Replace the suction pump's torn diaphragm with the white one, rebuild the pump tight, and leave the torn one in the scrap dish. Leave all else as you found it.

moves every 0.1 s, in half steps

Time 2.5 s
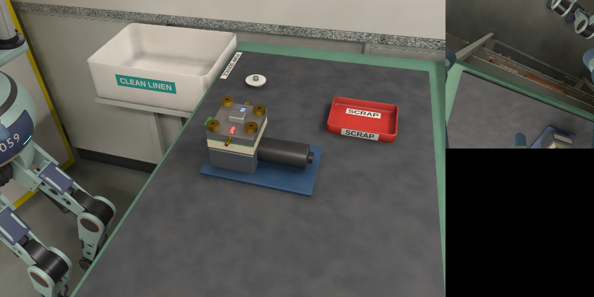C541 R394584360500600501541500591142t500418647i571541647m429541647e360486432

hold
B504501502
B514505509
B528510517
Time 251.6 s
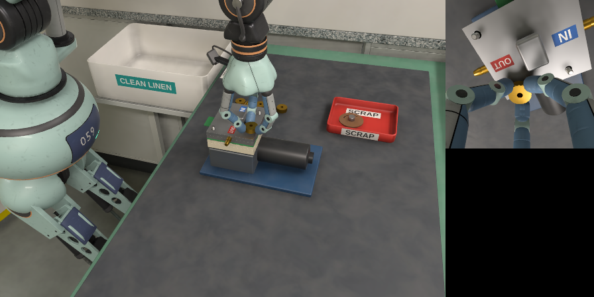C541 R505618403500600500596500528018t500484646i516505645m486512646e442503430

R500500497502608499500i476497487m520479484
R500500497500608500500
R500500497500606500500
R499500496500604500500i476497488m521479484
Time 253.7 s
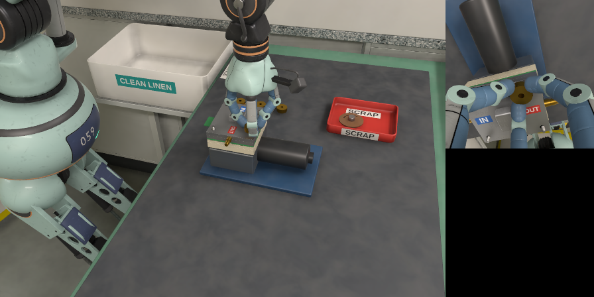C541 R506618403500600500409500458018t500485645i516506645m483508646e442503430

R500500500500500500500t500514492i472503487
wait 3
Rt500513493i474500487m523484484
R497500500t500506497i488498495m512491494
R494498500t500499500i500500501m500499500
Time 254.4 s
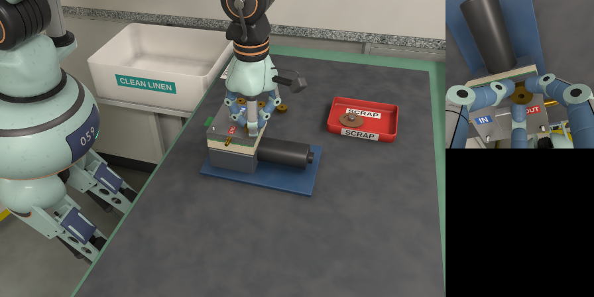C541 R506618403500600500410500457018t500485645i516506645m483509646e442503430

R494498500500504500500t500498500i502502500m498501500
R497498500500502500500t500497500i502504500m496502500
R497482503500490500500
R498466510500474500500t500499499
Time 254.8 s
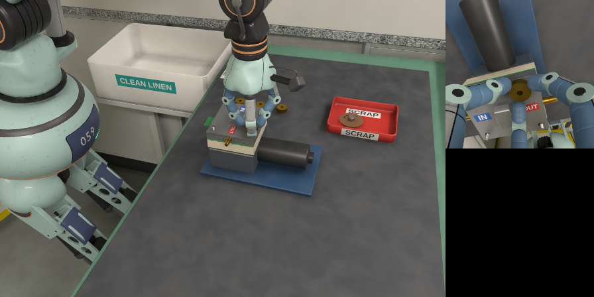C541 R505616403500600500411500455026t500480646i519508646m480510647e441502431

R497468539500442500500t500499499
R496478569500414500500t500498500i501502500
R496488590500400500500t500497501i501502501m500501500
R495496596498400501500i501502501
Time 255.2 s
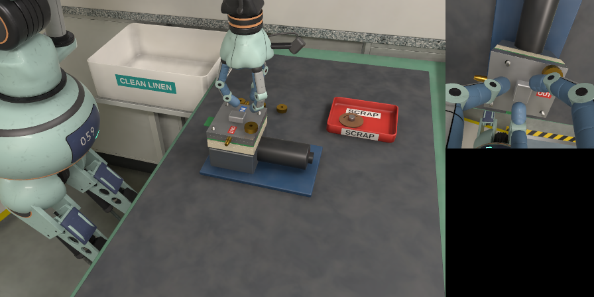C541 R504611417501600500450500414029t500479646i520510646m479511647e436498437

R495500596498400501500t500498501i501502501m501501500
R494502597501398502500
R494512597501398502500i500501500
R494524592501400502500
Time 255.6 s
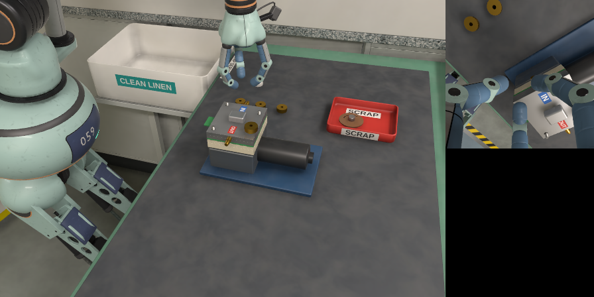C541 R503612435500600499515499401031t500477646i520511647m480512647e435496444

R498544584501398502500
R497562571503398500500
R498574565502398499500
R497572561500400500500
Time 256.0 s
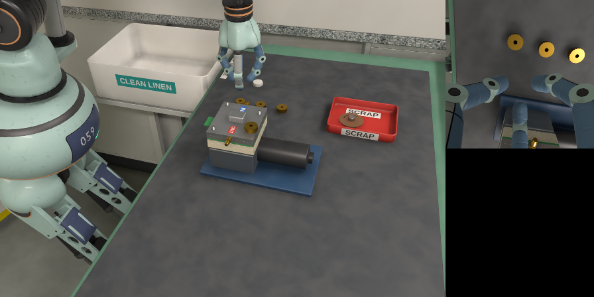C541 R502622453500600500580500440031t500477646i520512647m480512647e441500450

R497566549500398500500
R497556534502406499500
R499532517502442499500
hold
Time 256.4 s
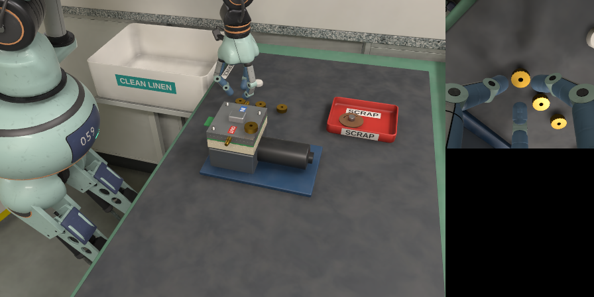C541 R501636462500600500600500506031t500477646i520512647m480512647e448505454

hold
R499500498500500500500
R500504500
R500520500
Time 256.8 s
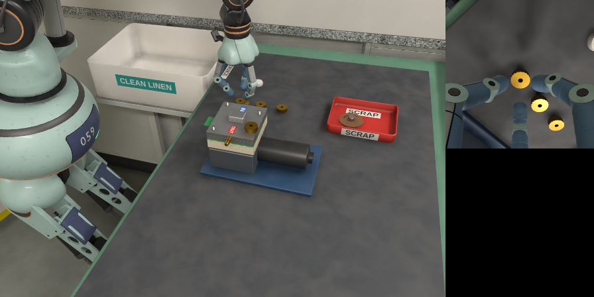C541 R501637462500600500600500510031t500477646i520512647m480512647e448506454

R500538500
R500538500
R500526500
R500512500
